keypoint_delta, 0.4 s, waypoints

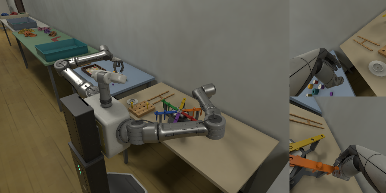R 419 824 1194, 5 100 -1, 19 0 98, 11, tips 16 37 135, 25 64 135, 6 64 136, -11 43 68. L -235 704 1581, 0 100 0, -79 0 -61, 28, tips 15 -28 134, 26 -73 136, 7 -73 135, -11 -43 71. Base. Camera 952, 0 52 85, 100 1 0

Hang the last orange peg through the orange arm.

R500501500498500496500499505t500499500i500501500m500501500r500500500 L500500500496500497503500503t500500500i500500500m500501500r500500500 B500500500
